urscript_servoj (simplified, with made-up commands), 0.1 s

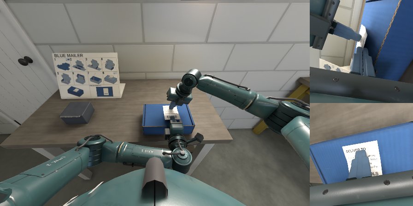R joints 70 33 -74 91 74 -76 55, 532 -91 929, 18 27 -95, 2 -96 -27, 0. L joints 47 1 -95 99 -32 -99 1, 446 -86 931, 98 -1 -21, -21 -2 -98, 0. Torso joints 417. Base. Head 0 43. Camera 111 0 1350, 73 0 -68, 0 -100 0
right: servoj([1.2273, 0.5705, -1.2930, 1.5813, 1.2901, -1.3278, 0.9604])
right: rq_move(255)
left: servoj([0.8149, 0.0181, -1.6496, 1.7236, -0.5503, -1.7197, 0.0154])
left: rq_move(255)
set_torso([0.417])
set_base([0.000, 0.000, 0.0000])
set_head([-0.0012, 0.7497])

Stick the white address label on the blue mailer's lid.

right: servoj([1.2207, 0.5668, -1.2977, 1.5728, 1.2874, -1.3226, 0.9564])
right: rq_move(254)
left: servoj([0.8149, 0.0186, -1.6488, 1.7256, -0.5495, -1.7208, 0.0157])
set_base([0.000, 0.000, 0.0002])
set_head([0.0002, 0.7495])
